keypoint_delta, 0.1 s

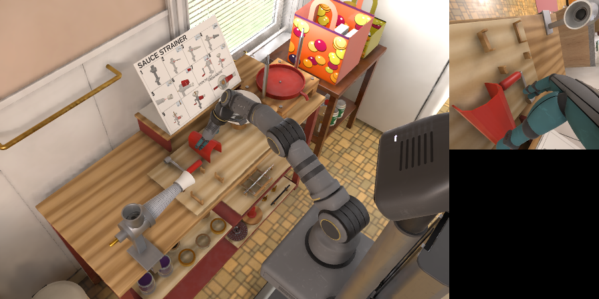R -61 1102 939, -20 88 43, -61 24 -76, 80, tips 12 -7 104, 18 86 105, 4 86 106. Base. Camera 1220, 0 78 63, 100 -1 0

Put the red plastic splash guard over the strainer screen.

R496517507497501497502499504t500500500i500499500m500500500 B500500500
